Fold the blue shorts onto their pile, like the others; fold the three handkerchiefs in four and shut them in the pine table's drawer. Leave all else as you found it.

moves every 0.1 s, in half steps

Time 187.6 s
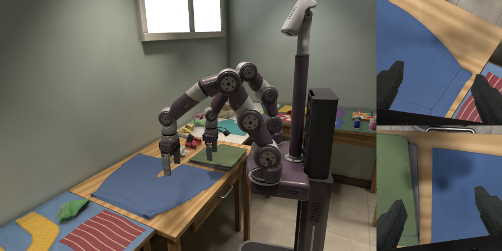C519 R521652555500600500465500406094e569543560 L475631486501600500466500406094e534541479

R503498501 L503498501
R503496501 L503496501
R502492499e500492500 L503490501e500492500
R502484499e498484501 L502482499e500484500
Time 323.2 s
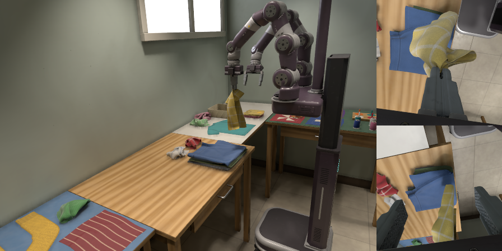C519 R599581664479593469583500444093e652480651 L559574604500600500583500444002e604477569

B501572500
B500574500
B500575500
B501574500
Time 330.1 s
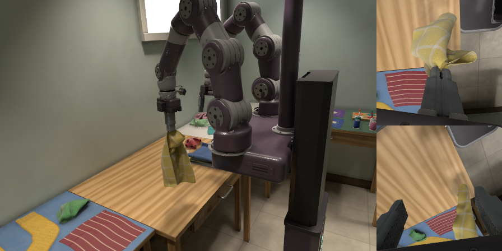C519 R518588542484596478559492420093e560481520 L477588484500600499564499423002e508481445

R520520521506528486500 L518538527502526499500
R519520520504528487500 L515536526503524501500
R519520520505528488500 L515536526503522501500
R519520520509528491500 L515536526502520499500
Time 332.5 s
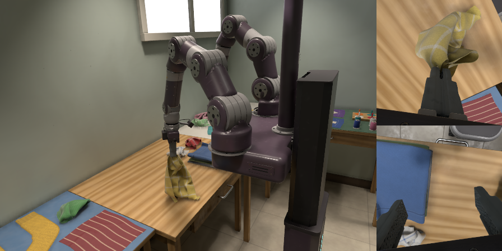C519 R530612556500600500473500404093e550491533 L473627510494600503521504402002e495509477

R499498498
R498498496 L498498496
hold
L501498497
hold
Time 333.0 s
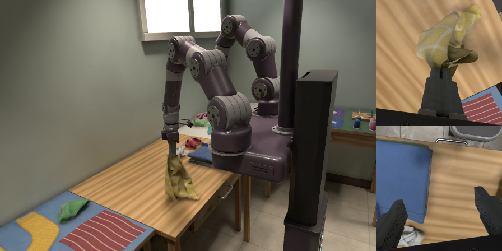C519 R530612556500600500473500404093e550491533 L473627509494600503521504402002e494509477

hold
R502506499500508500500 L485516510502500504500
R504516498500514500500 L470532520504500504500
R504520498500516500500 L462538523504498504500
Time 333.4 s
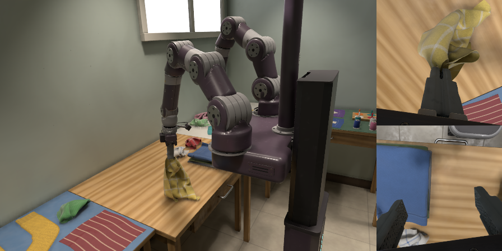C519 R530615556500600499466499406093e549493534 L468632513493600505521506402002e492513479

R502518499502516499500 L462536523503498505500
R503516496502514499500 L466534521504500507500
R504516494501510502500 L466534521505502506500
R504514496501508502500 L465534520505500506500
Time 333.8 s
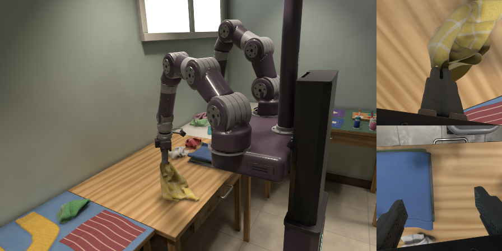C519 R530618556500600500458500409093e547495537 L462639517489599507520509403002e488523483

R503514496500508500500 L463534521506500508500
R503516496500508500500 L462532523506500508500
R503516496500508500500 L462532523505500506500
R503514496500508500500 L464532522505500506500
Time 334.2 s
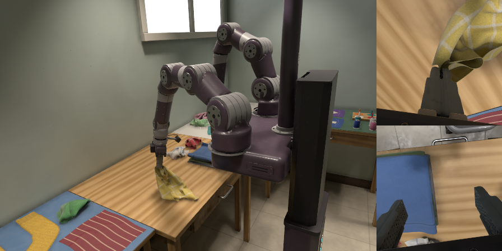C519 R531622556500600500452500412093e545498539 L452648523485598510520513403002e485532485

R503514496500508500500 L463532521506500508500
R503512496500508500500 L463530521506500508500
R503510496500508500500 L463528521506500508500
R501510497 L463528521504500509500
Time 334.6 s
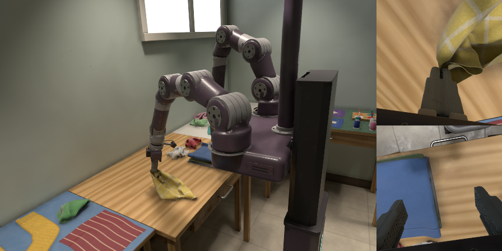C519 R531626556500600500447500415093e544501540 L444655528479597513519517403002e482542486

R501510497501504502500 L466526521504500509500
R501510497 L468526521506500508500
R501510497 L467526519507500510500
R501508497 L465524520507500510500
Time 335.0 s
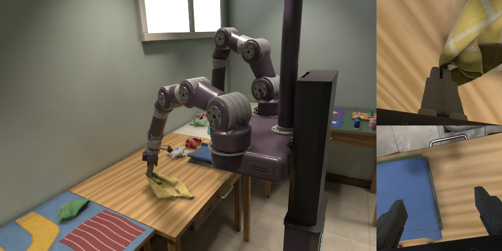C519 R531628556499600500446500416093e543503542 L438661532474595516518521404002e480553486

R501508497 L468522521507500510500
R501508497 L470522520507500510500
R501506497 L467520519507500510500
R501504497 L470518517506500508500
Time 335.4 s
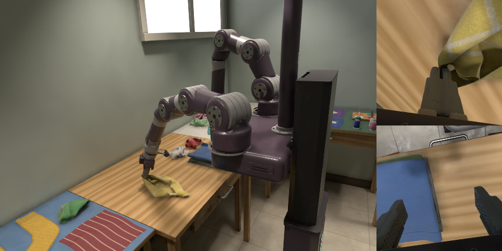C519 R531630556499600500446499416093e542504543 L431666537469593520517526405002e480564486

R501504497 L476516514506500508500
L482510509505500506500
R501502497 L487506504
L493502504502500504500
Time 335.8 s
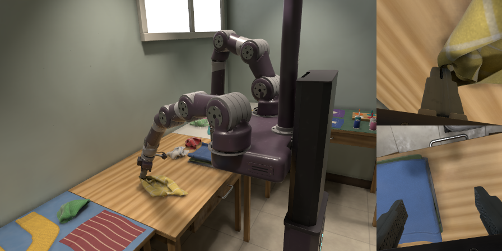C519 R531631556499600500446500416093e542505543 L426669540465591522516529406002e479571485

hold
hold
L501496497
hold
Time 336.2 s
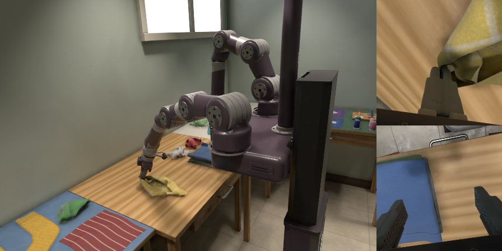C519 R531631556499600500446500416093e542505543 L426669540464591523515530406002e480572485

hold
L503498496
hold
L503498496
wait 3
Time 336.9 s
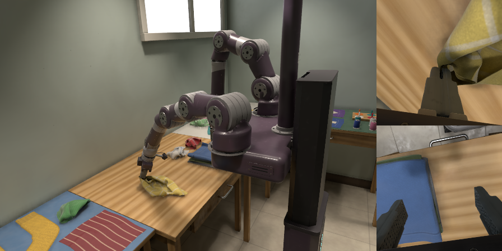C519 R531631556499600500446500416093e542505543 L427669540464591523515530406002e480571485

L501496497500500500512
hold
hold
hold
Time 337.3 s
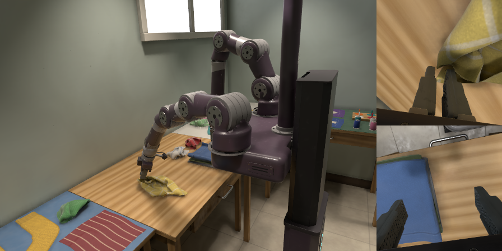C519 R531631556499600500446500416093e542505543 L426669540464591523515530406014e480571485

L501496497502500499528
L501494497
L502488495499500498507
L504476491496504496500
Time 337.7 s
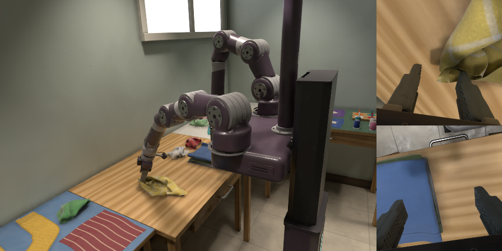C519 R531631556499600500446500416093e542505543 L427669540465591523516530406049e479570485

L506462486493506495505
L506448481493506495500
L507442474492506493505
L509442469491508491500
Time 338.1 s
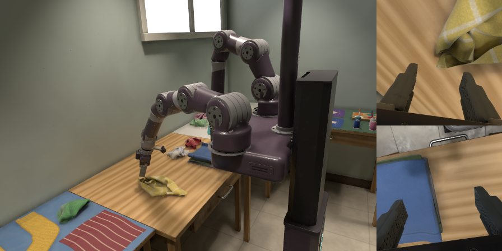C519 R531631556499600500446499416093e542505543 L428658536470593520512524404059e477557485

L508448467491510491500
L509460464490514494500
L512468461490520494500
L511470454489522492500
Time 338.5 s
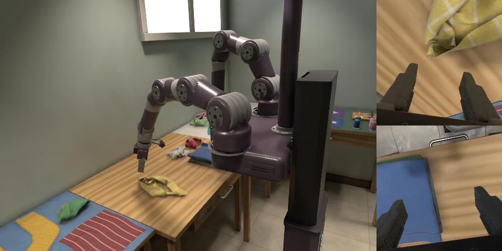C519 R531631556499600500446500416093e542505543 L429650530476596517504518402059e476544483

L510472448489522492500
L511474445492522493500
L512474438492522493500
L513474433490524494500
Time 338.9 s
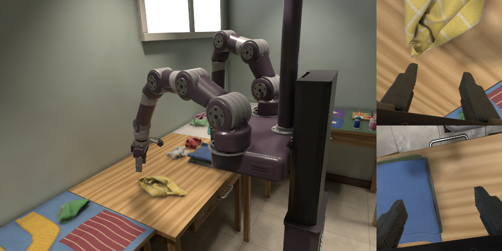C519 R531631556499600500446499416093e542505543 L432644517484598514487512402059e473534478

L513476427489524492500
R502498499 L513478422489522492500
L514482417490522494500
L514484412490524494500
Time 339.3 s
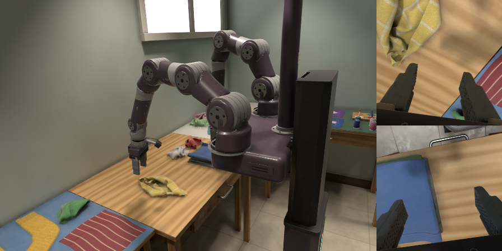C519 R531631556499600500446500416093e542505543 L435639501491599509470506405059e471525470

L513486406489524492500
L513488402489522492500
L514490403490522494500
L514492412491520496500
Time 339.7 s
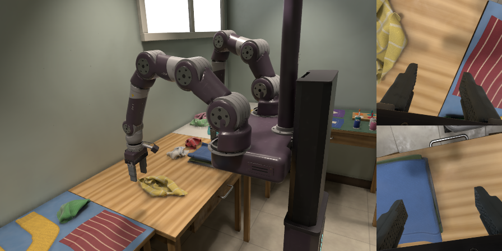C519 R531631556499600500446500416093e542505543 L437637483496600505456503410059e469518460

L514496426493516495500
L510498444494510496500
L506500463495506498500
L503500483
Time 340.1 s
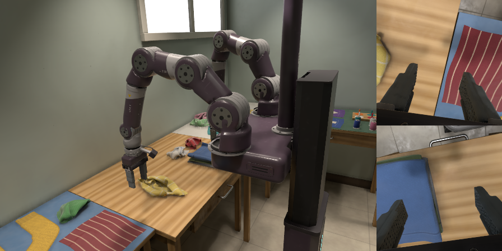C519 R531631555499600500446500416093e542505543 L440636469500600500446500416059e467516455

hold
L502498499500500500500
hold
hold
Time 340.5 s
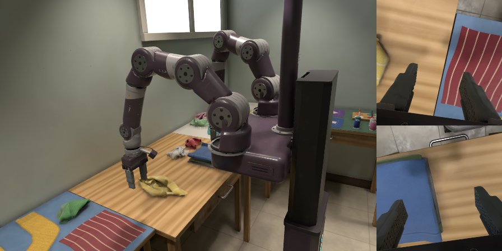C519 R531631556499600500446500416093e542505543 L440636468500600500446500416059e467516455

R500502496502494499500 L507504510500506500500
R497506495502486499493 L516514523500512500496
R492512493500478500500 L527522536500518500500
R489516492500474500494 L532528547500524500497
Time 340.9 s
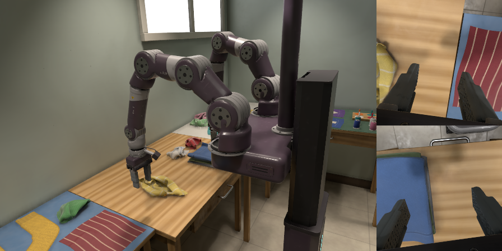C519 R529633554500600500456500410080e540507543 L444640475500600500437500422052e468518459

R489518492500472500500 L533528548500526500500
R488518490500470500495 L532528547500526500497
R487516488500470500500 L530528543503526501500
R489516487500470500494 L529528539503526501497
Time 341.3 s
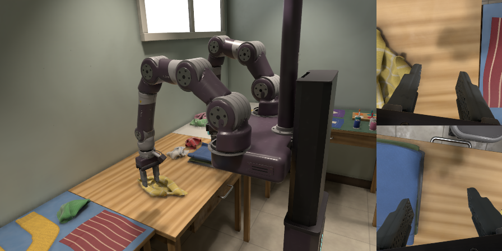C519 R527638553500600500478500402069e536511543 L450647485500600500423500436046e471524467

R490516489501470502500e489518496 L527528536500526500500e504516518
R490516489501472502495e491518496 L524526535500526500496e505524533
R489516487500472500500 L522526531500524500500e508526530
R487516488500470500495 L520526526502524499500
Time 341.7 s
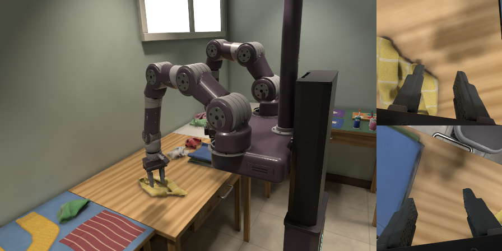C519 R524642550500600500500500400059e533514542 L455653492500600499412500452042e474530474

R489516487500470500500 L516524519502524499500
R489514487500472500496 L513522516501520502497
R491516487500472500500 L512524514501514502500
R489516487500470500496 L511524513502510499500
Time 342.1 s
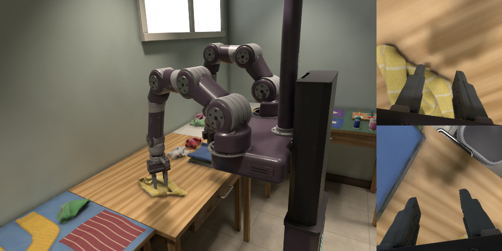C519 R521645548500600500522500403051e530518541 L458659496500600500407500464039e475535478

R488516486500470500500 L511522513502510499500
R490514485500472500497 L510522511500508500500
R489514487501472502500 L511522508500508500500
R489516487501470502496 L511520508501508502497
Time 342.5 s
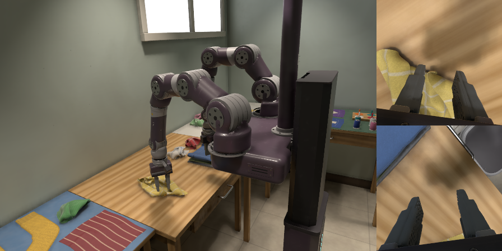C519 R518649546500600500544500410044e527522539 L460664499500600500404500471038e476541480

R488514486501470502500 L508520507501508502500
R488514486500472500497 L507520505500508500500
R491514487500474500500 L505518502500508500500
R492512488500478500500 L503514501502506499500
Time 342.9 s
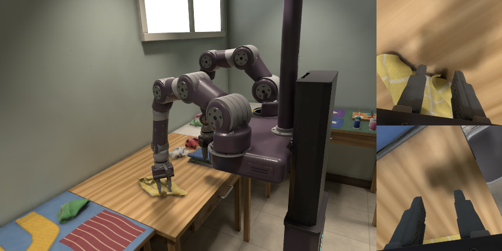C519 R516653543500600500562500421041e524525537 L461668500500600500403500477036e477545482

R496506491500484500500 L504510498502504499500
R496504493500488500500 L502506499501504502500
hold
L502500499500500500500
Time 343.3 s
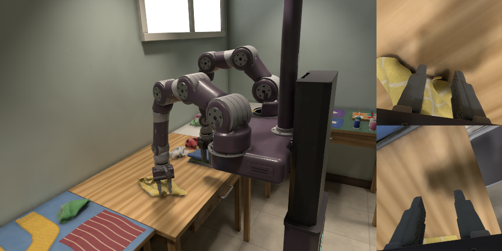C519 R515654542501600500567500426041e523527536 L461670500500600500402500479036e477547482

L501498497
L501498497
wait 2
L502498499
R504498498
hold
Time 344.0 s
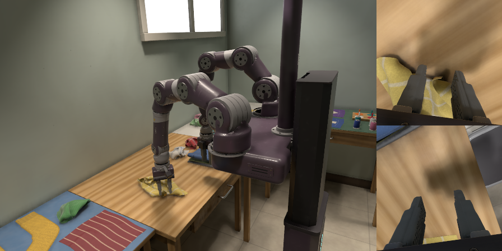C519 R515654542501600500567500426041e523527536 L461670500500600500402500479036e477547482

hold
hold
L501504502
L500508504500500500496
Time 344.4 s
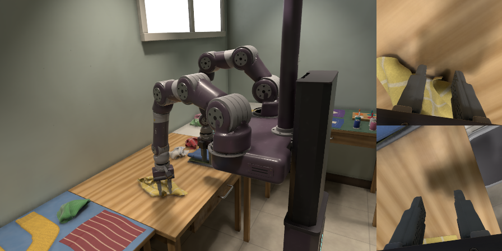C519 R515654542501600500567500426041e523527536 L461671501500600500402500479036e477547482

L498512505
L499516507
L500518504
L499516503
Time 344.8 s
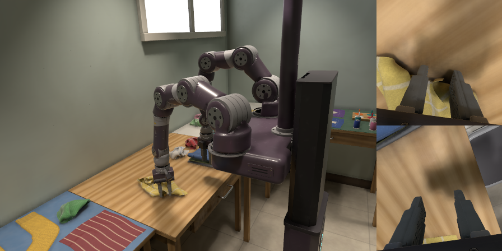C519 R515654542501600500567500426041e523527536 L460675502500600500402500479032e477551483

L500514500
L501510497
L501508497
L502506499
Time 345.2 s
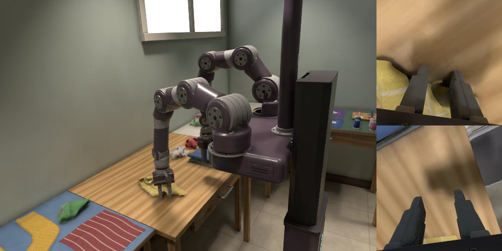C519 R515654542501600500567500426041e523527536 L460677502500600500402500479032e477554483

hold
hold
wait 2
L499498498500500500490
hold
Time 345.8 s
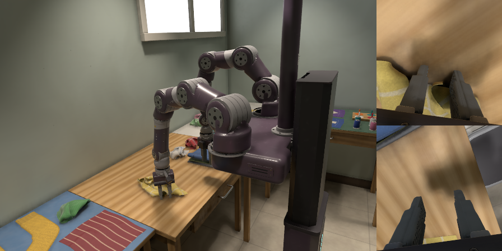C519 R515654542501600500567500426041e523527536 L460677502500600500402500479032e477555483

hold
hold
L502498499500500500490
hold
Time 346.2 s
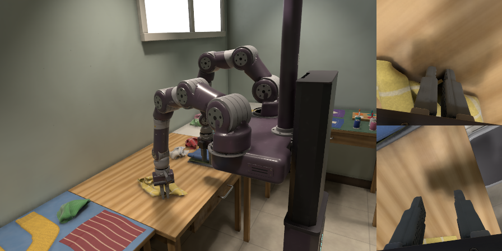C519 R515654542501600500567500426041e523527536 L460677502500600500402500479012e477555483

L502500499500500500494
L501500497500500500494
L501498497500500500495
hold
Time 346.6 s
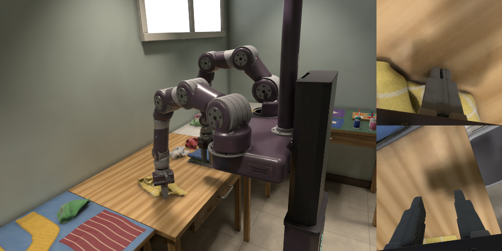C519 R515654542501600500567500426041e523527536 L460677502500600500402500479002e477555483

hold
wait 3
L500494491500506500500
L498490483500512500500
L494488474501518502500
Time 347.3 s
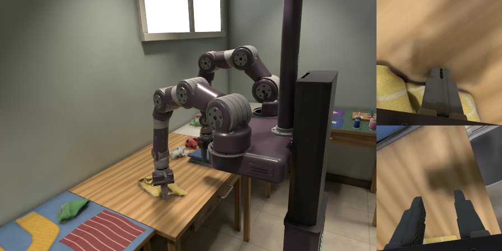C519 R515654542501600500567500426041e523527536 L460676500500600500401500483002e476554482

L490486467501524502500
L488486463500526500500
L489490461499526498500
L490494462500526500500
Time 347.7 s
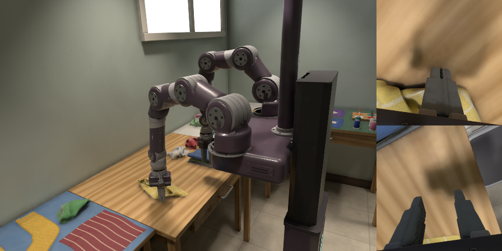C519 R515654542501600500567500426041e523527536 L458674493500600500400500502002e473550478

L492498462498526501500
L492498462498528501500
L490498462500528500500
L490498462500528500500
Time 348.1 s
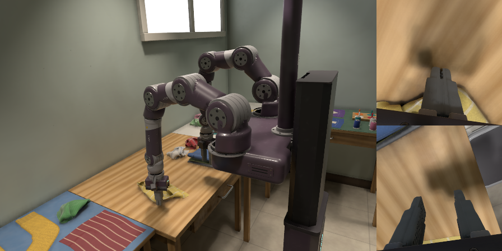C519 R515654542501600500567500426041e523527536 L455674485500600500403500523002e469549474

L494498461498528501500
L494496461499526503500
L492496462501526502500
L494498465500524500500
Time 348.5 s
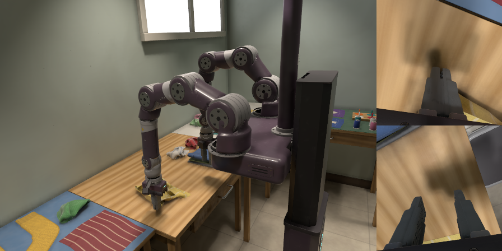C519 R515654542501600500567500426041e523527536 L454674477500600500409499542002e465548469

L494500470500520500500
L497500477500516500500
L498498483500512500500
hold
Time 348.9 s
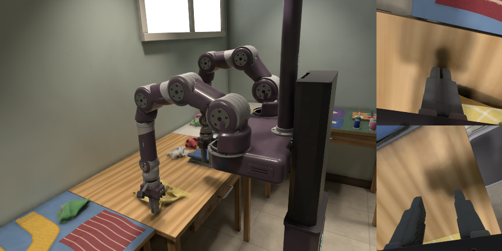C519 R515654542501600500567500426041e523527536 L452674472500600500415500553002e463547465

hold
L502498499
hold
hold
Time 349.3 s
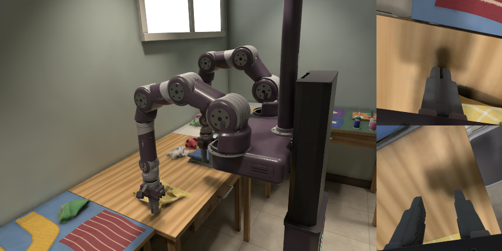C519 R515654542501600500567500426041e523527536 L452674471500600500416500554002e463547465

R492500484501498502500
R479504468501494502500
R468506453500492500500
R458508443498492501500
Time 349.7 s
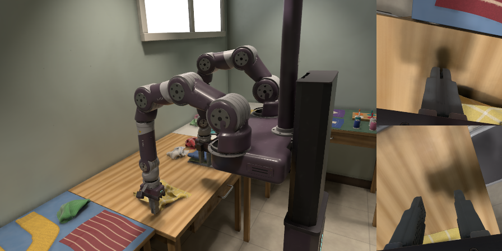C519 R510654536500600501570500428041e520528530 L453674471500600500416500554002e463547465

R457512441498490501500
R461514444500490500497
R464516446500490500500
R469516451498490501500
